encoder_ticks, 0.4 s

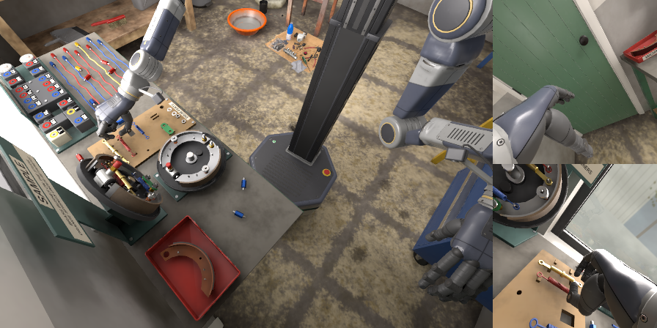R joints 73 69 -112 77 7 -18 76, 593 -424 40, 37 -5 -93, 92 -13 37, 4, tips 17 33 106, 18 61 108, 7 44 74, -10 40 66, -21 39 59. L joints 58 17 -12 113 39 -86 -32, 443 404 164, 29 0 -96, -96 0 -29, 96, tips 15 12 123, 21 -106 124, 4 -106 125, -13 -107 122, -28 -104 102. Torso joints 603. Base. Camera 700 138 640, -40 -27 -88, -59 81 2
2883,2834,772,2920,2122,1845,2909,4,17,33,106,18,61,108,7,44,74,-10,40,66,-21,39,59,2705,2240,1915,3339,2487,1073,1685,96,15,12,123,21,-106,124,4,-106,125,-13,-107,122,-28,-104,102,603,0,0,2048

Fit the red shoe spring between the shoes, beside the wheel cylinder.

2875,2784,784,2887,2065,1840,2930,4,17,34,106,18,60,107,7,43,74,-10,40,66,-21,39,59,2705,2241,1915,3339,2487,1072,1685,96,15,12,123,21,-106,124,4,-106,125,-13,-107,122,-28,-104,102,603,0,0,2048
